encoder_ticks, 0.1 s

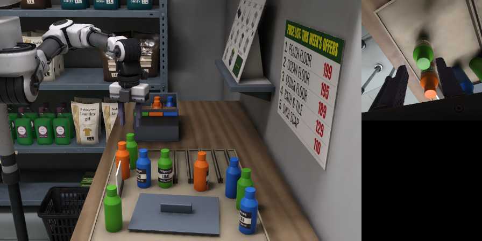R joints -86 103 79 138 -107 -87 -128, 545 83 165, 0 0 -100, 97 -25 0, 42. Torso joints 646. Base. Camera 668 -1063 587, 3 94 -34, 100 -3 1
1067,3225,2952,3613,834,1055,596,42,646,0,0,2048

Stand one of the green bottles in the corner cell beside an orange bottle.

1083,3226,2952,3621,829,1060,567,42,646,0,0,2048
